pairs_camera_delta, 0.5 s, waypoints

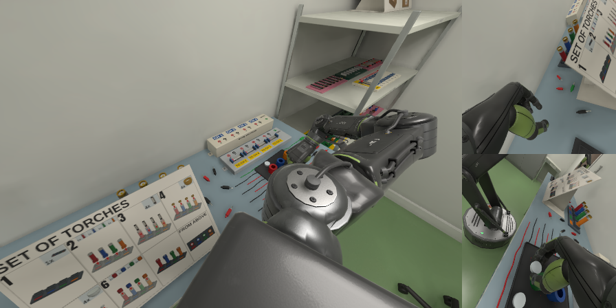R 278 73 728, 0 73 69, -87 34 -36, 19, tips 15 29 124, 24 64 125, 6 63 124, -10 41 57, -22 42 51. L -560 263 291, 0 72 70, -2 70 -72, 13, tips 15 -27 124, 15 -66 125, 7 -44 74, -10 -40 66, -21 -39 60. Base. Head -59 44. Camera 624, 0 -72 -70

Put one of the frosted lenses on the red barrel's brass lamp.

R: position x=-109 y=-14 z=-58 rotation rx=+0.0 ry=+0.9 rz=+0.4 grip=-16 thumb thumb_x=+2 thumb_y=+16 thumb_z=-4 index index_x=-2 index_y=-10 index_z=-3 middle middle_x=+0 middle_y=-6 middle_z=-2 ring ring_x=-1 ring_y=+2 ring_z=-1 little little_x=+0 little_y=+0 little_z=+0 | L: position x=+0 y=+1 z=+0 rotation rx=+0.0 ry=+0.1 rz=-0.1 grip=-1 thumb thumb_x=+0 thumb_y=+0 thumb_z=+0 index index_x=-1 index_y=+0 index_z=+0 middle middle_x=+0 middle_y=+0 middle_z=+0 ring ring_x=+0 ring_y=+0 ring_z=+0 little little_x=+0 little_y=+0 little_z=+0 | base forward=+0 left=+0 turn_left=+0.0 | head pan=+0.1 tilt=+0.0
